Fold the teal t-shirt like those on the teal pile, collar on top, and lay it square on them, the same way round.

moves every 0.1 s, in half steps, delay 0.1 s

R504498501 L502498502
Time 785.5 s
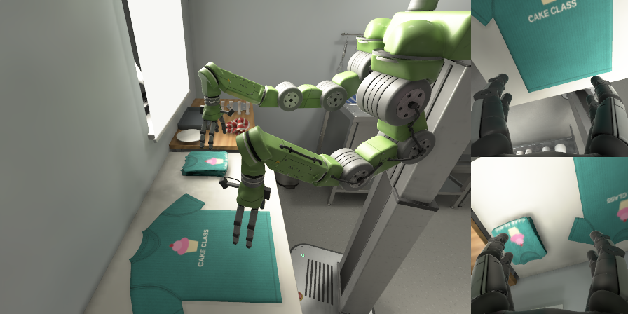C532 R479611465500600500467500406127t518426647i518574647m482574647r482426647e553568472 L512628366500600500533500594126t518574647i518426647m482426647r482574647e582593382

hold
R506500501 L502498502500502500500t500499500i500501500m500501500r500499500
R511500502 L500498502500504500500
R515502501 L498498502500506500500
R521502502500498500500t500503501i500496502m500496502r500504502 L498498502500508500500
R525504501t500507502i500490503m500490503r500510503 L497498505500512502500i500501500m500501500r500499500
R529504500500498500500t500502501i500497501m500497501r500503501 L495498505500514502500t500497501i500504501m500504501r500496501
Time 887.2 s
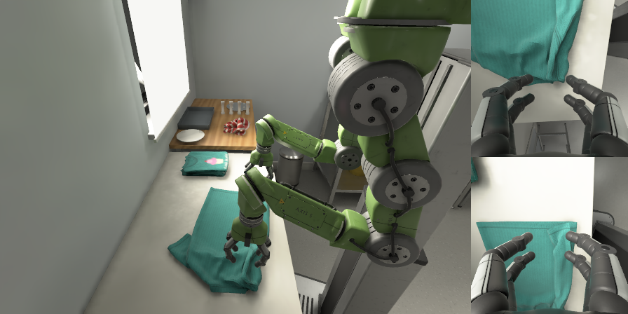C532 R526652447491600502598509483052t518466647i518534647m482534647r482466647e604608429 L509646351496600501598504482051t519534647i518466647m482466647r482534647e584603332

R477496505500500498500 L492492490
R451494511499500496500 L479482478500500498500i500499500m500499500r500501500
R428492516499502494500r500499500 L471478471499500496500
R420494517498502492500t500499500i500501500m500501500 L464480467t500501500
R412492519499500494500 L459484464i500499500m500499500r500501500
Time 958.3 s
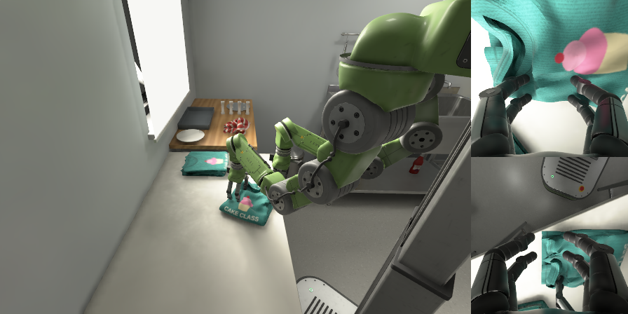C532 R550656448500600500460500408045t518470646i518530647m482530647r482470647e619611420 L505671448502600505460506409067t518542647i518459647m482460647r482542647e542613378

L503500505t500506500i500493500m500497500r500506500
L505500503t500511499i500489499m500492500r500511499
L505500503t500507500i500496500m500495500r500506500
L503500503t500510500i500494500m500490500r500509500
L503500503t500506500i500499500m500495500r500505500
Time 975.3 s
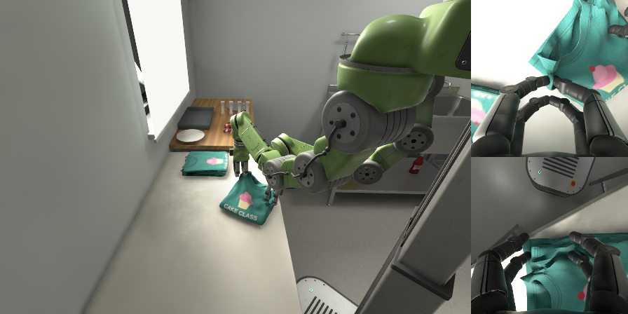C532 R546672443495600493453491412063t518460646i518539647m482540647r482460647e620617420 L507656463500600500515500401000t518509644i518493642m482495642r482505642e538603393

L494520510
L496520511
L497524507
L499522506
Rm500500501 L502524502
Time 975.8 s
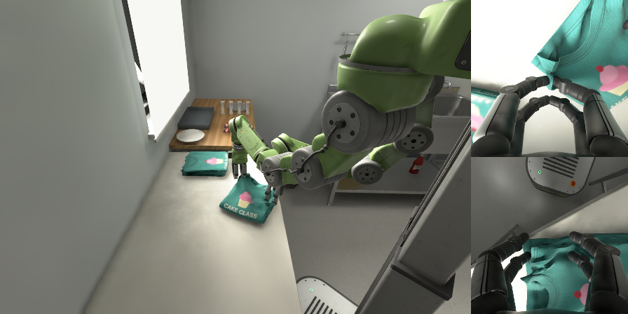C532 R546672443495600493453492412063t518460646i518539647m482540646r482460647e620617420 L506661465500600499515499401000t518509644i518493642m482495642r482505642e538602395

L504522501
L508524498
L510524498
L511524495
L511520495
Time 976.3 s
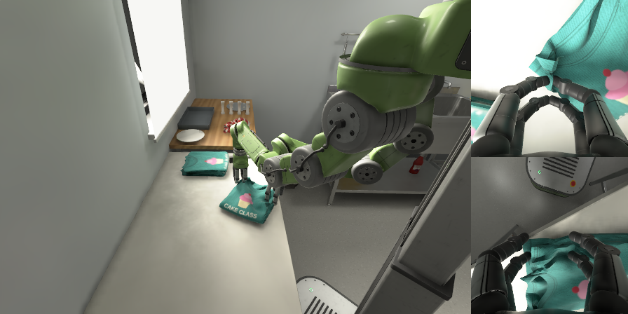C532 R546672443495600493453491412063t518460646i518539647m482540647r482460647e620617420 L507668465500600499515499401000t518509644i518493642m482495642r482505642e538603395

L509512496
L508506498t500477487i500529482m500528481r500472481
L504502501t500479488i500527484m500526483r500474483
Rm500501500 L501502504t500479489i500526485m500525484r500475485
L499500504t500485493i500519491m500518491r500482491
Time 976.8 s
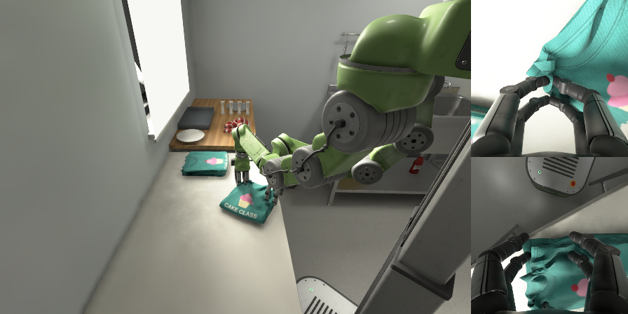C532 R546672443495600493453491412063t518460646i518539647m482540647r482460647e620617420 L509670465500600500515500401000t518509644i518493642m482495642r482505642e539604395

L499500504t500498499i500503500m500502500r500498500
L501500504t500507502i500492504m500490504r500510504
L501498506t500507502i500490504m500489503r500510503
L499498506t500511502i500485503m500488502r500512502
L499498506t500507501i500494501m500494501r500506501
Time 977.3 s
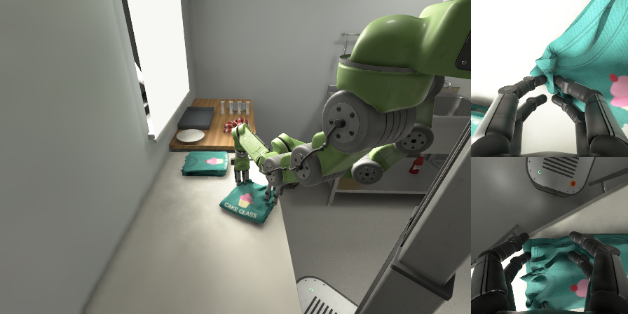C532 R546672443495600493453491412063t518460646i518539647m482540647r482460647e620617420 L509670467500600500515500401013t518515646i518486646m482487646r482513646e539603396

L499500504t500510500i500494500m500493500r500508500
L501500504t500506500i500498500m500496500r500504500
L499498506t500510500i500494500m500493500r500507500
L499498506t500506500i500496500
L499498504t500508500i500494500m500493500r500507500
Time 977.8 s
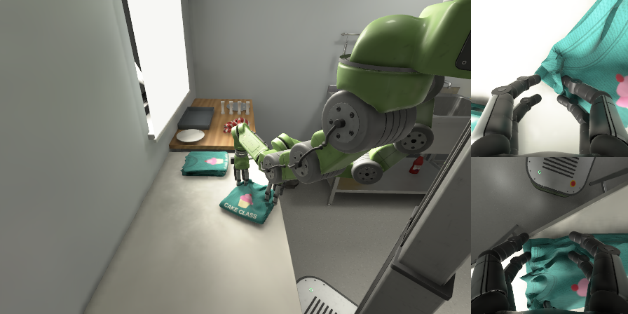C532 R546672443495600493453491412063t518460646i518539647m482540647r482460647e620617420 L508670469500600500515500401036t518529647i518477647m482477646r482523646e538601398

L500500502
hold
Li500503500m500502500r500498500
L500496500t500494499i500510498m500509498r500491498
Rm500499500 L500492500t500487498i500518495m500517496r500483496
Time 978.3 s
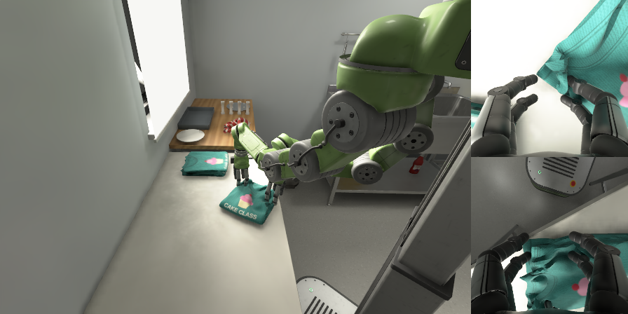C532 R546672443495600493453491412063t518460646i518539647m482540647r482460647e620617420 L508670469500600500515500401043t518533646i518474647m482473646r482527646e538600399

Rm500499500 L500484500t500486497i500517494m500517495r500483495
L502478498t500492498i500510497m500510497r500490497
Rm500501500 L502472498t500499500i500498501m500499501r500501501
Rm500501500 L502470498t500504502i500489504m500490504r500510504
L502474498500506500500t500511502i500479504m500480504r500520504
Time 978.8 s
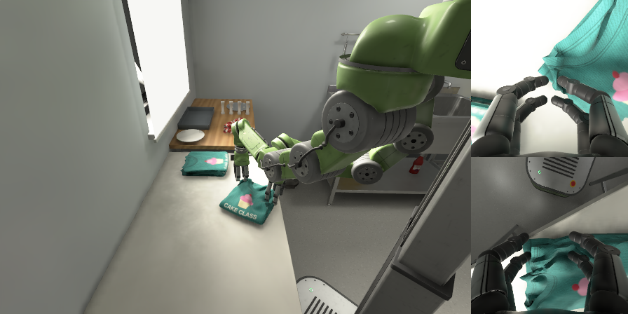C532 R546672443495600493453491412063t518460646i518539647m482540647r482460647e620617420 L508666470500600500515500401015t518520644i518489643m482488643r482512643e538600398

L500478498498516500500t500504502i500488503m500489503r500511503
L501484496496524501500t500507501i500488501m500489501r500511501
L499484496496530501500t500502501i500495501m500495501r500505501
Rm500499500 L501486494496532501500t500508500i500491500m500491500r500509500
Rm500499500 L500486492494534501500t500502500i500497500m500497500r500503500
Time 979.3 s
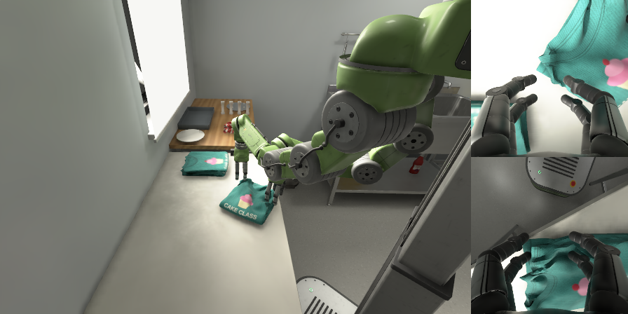C532 R546672443495600493453491412063t518460646i518539647m482540646r482460647e620617420 L508661469499600498494498400044t518531647i518470647m482470647r482530647e538599399

Rr500498500 L501488487494534501500t500506500i500493500m500493500r500507500
L501490485496534499500t500502500i500497500m500498500r500502500
Rm500500501 L501492484496534499500t500506500i500494500m500494500r500506500
L498494482494532501500t500502500i500498500m500498500r500502500
L499496486496528501500t500504500i500496500m500496500r500504500
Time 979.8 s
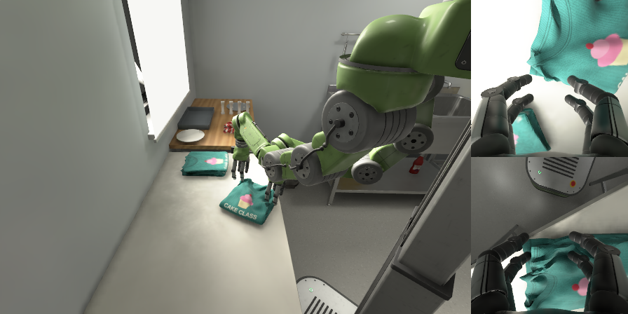C532 R546672443495600493453491412063t518460646i518539647m482539647r482460646e620617420 L508659466498600494467494406057t518537647i518464646m482464647r482536647e538600398

L501498487496522501500
Rm500501500 L502498489498516500500m500497500r500503500
L501498494498510500500
Rm500501499
Rr500499501
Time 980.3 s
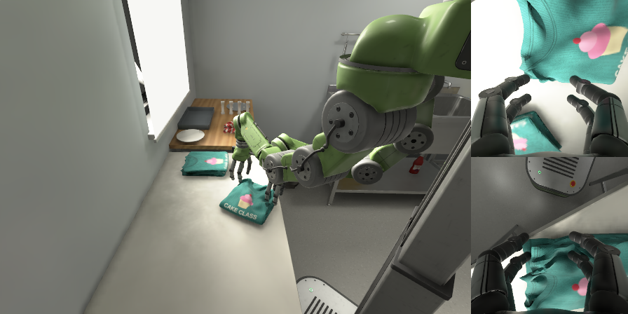C532 R546672443495600493453491412063t518460646i518539647m482540647r482460646e620617420 L508658464496600492453491412062t518539647i518461646m482461647r482539647e539601397

L502500498
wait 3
L500502498
Rm500500501 L498506500
L497514503
L497518505
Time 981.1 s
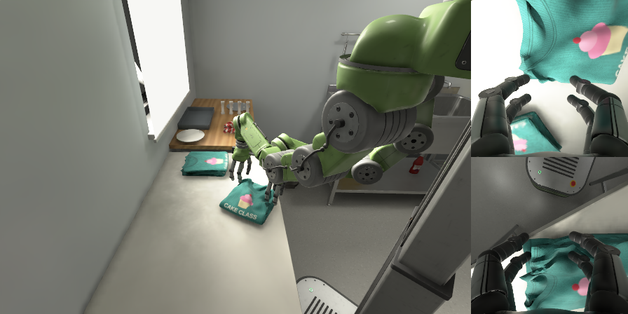C532 R546672443495600493453492412063t518460646i518539647m482540646r482460647e620617420 L507659464496600492453491412062t518539647i518461646m482460647r482540647e539601397

Rr500499500 L497524505
L497524505
L497526503
L498524500
L500526498
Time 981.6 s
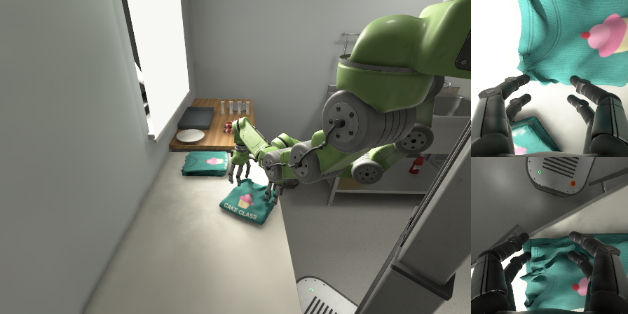C532 R546672443495600493453491412063t518460646i518539647m482540647r482460647e620617420 L506666465496600492453491412063t518539647i518461646m482460647r482540647e538600399

L502524498
L502522500
L502520500
L500514500
L502508498
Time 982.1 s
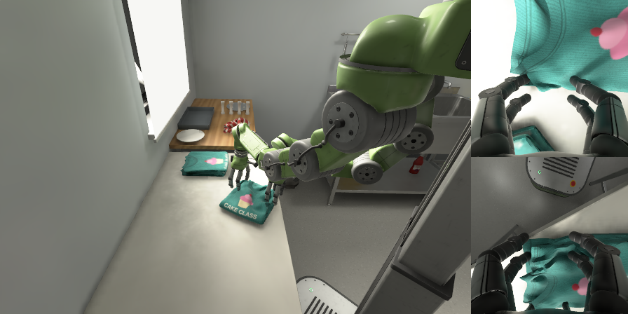C532 R546672443495600493453491412063t518460646i518539647m482540647r482460647e620617420 L506671465496600492453491412063t518540647i518461646m482460647r482540647e538600399

L502504498
Rm500500499
Li500499501
Li500498501
hold
Rt500503500i500498500m500497501r500502500 Lt500497500i500501500m500503500r500497500
R501502496i500495500m500495501r500505500 L499502494t500492499i500511499m500511499r500489499
R499502494498500500500t500510499i500485498m500485499r500515498 L498504492t500483497i500524495m500524495r500477495
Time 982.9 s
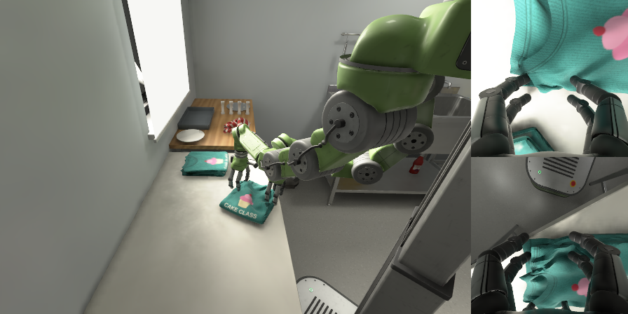C532 R546672443495600493453492412063t518461646i518539647m482539646r482460646e620617420 L506672466496600493453492412062t518540647i518462646m482461647r482539647e538600399

R498502492t500504500i500496500m500496500r500504500 L498504490498500502500t500473493i500538488m500537488r500463488
R498502492496500501500t500507499i500491499m500490499r500509499 L498502490497500503500t500472491i500537486m500536486r500464486
R498502492t500515497i500481495m500480495r500519496 L498498492t500482495i500521493m500520494r500480494
R498502492t500504501i500498501m500497501r500503501 L498498492t500490498i500508499m500504501r500496501
R498502492498500500500t500503500i500496500m500495500r500504500 L498500492498500500500t500495500i500501502m500498503r500502503
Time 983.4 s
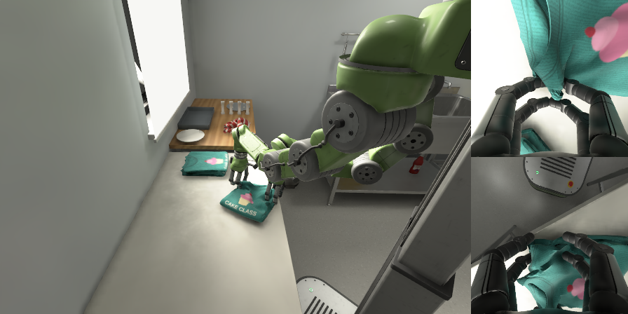C532 R545673441495599491453489412029t518476645i518520644m482522644r482478644e620617420 L506673464495599491453490412010t518517643i518491640m482494639r482506639e538601399

R498500492496500501500t500498502i500506503m500504503r500496503 L498500492497500503500t500502502i500492504m500489505r500511505
R498500492496500501500m500503502r500498502 L498500492497500503500t500508503i500486505m500482506r500518506
R498502492497500503500t500501501i500499501m500501502r500500502 L498502490497500503500t500505502i500488505m500486505r500514505
R498502492497500503500t500502500i500497500m500497500r500503500 L496502493496500501500t500504502i500491504
R498504492496500501500t500508497i500487496m500487496r500513496 L498502492496500501500t500499501i500498502m500501501r500499501
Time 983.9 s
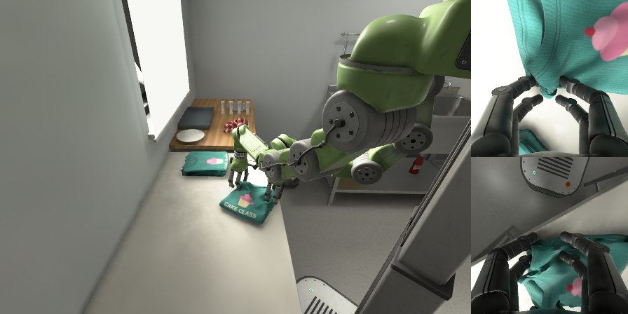C532 R544672440493599489453487412034t518475647i518524647m482524647r482475647e620617420 L505673462494599488453487413026t518522646i518480645m482480646r482521646e538601399

R498504492496500501500t500505500i500497500m500497500r500504500 L498502492497500503500t500496499i500505499m500507498r500494498
R498502492t500506498i500491497m500490497r500509497 L498502490t500485495i500520493m500521493r500479493
R498500492t500498502i500502502m500501502r500498502 L496504491t500476489i500534484m500533483r500467484
R498500492t500500501i500501501m500501501r500500501 L496502493t500473486i500536479m500535479r500465479
Rt500509498i500488496m500487496r500513496 Lt500477489i500529484m500523487r500477487
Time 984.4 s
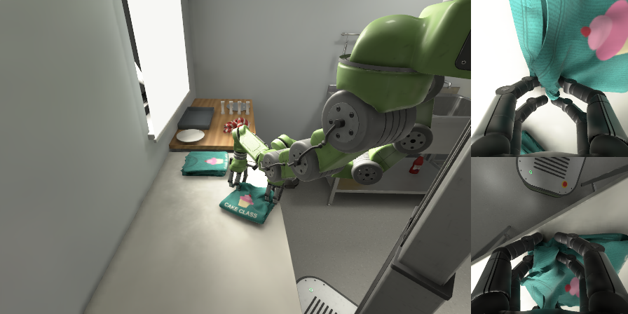C532 R543673438492599487454484413017t518482645i518515645m482516645r482483645e620618420 L504673461493599486454484413010t518515645i518489643m482495641r482506641e538601399

R500502498t500501500i500500501m500499500r500501500 L501500496t500481492i500523489m500517492r500483492
Rt500503499i500496499m500495499r500505499 Lt500480491i500525487m500519490r500481490
Rt500509496i500488495m500483493r500515494 Lt500475488i500531483m500525485r500475485
Rt500502501i500501501m500502501r500502501 Lt500476488i500531483
Rt500505498i500491497m500489496r500510496 Li500529484m500523486r500476486
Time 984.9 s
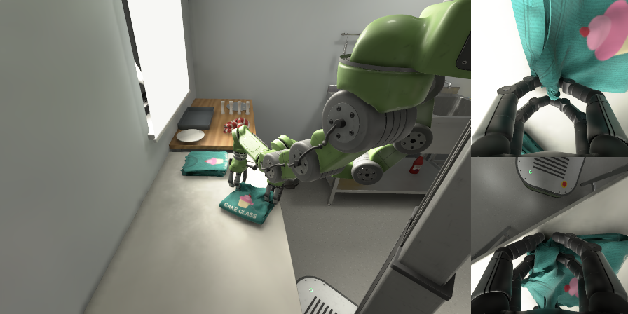C532 R543673438492599486454484413000t518490643i518506643m482512645r482488645e620617420 L504673460493599486454484413008t518514645i518490643m482495642r482505642e538601398

Rt500495503i500508504m500503502r500496502 Lt500478489i500528485m500522487r500478487
Rt500502500i500496499m500492498r500507498 Lt500479491i500526487m500520489r500480489
Rt500509497i500488495m500483493r500517493 Lt500477489i500530484m500524486r500476486
Rt500501501i500502502m500498501r500503501 Lt500474486i500533480m500527483r500473483
Rt500502499i500497499m500492497r500507497 Lt500473485i500535478m500529481r500471481
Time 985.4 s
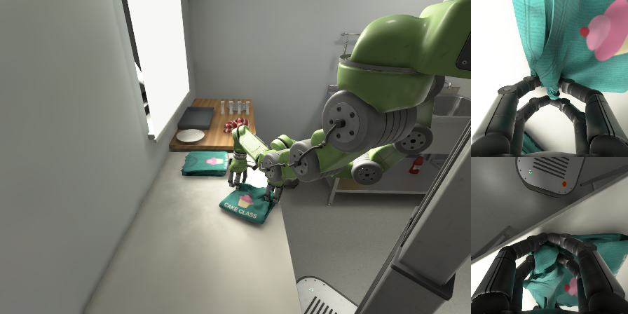C532 R543673438492599486454484413000t518491645i518506644m482513646r482488646e620617420 L504673460493599486454484413008t518514645i518490644m482496642r482505642e538601398

Rt500510495i500486493m500480491r500519491 Lt500472485
Rt500501500i500499500m500496499r500504499
Rt500508497i500489495m500484493r500516494
Rt500500502i500501503m500502501r500497501
Rt500501502r500497501
Rt500502501i500499502
Rt500505500i500496500
Rt500506500i500494500
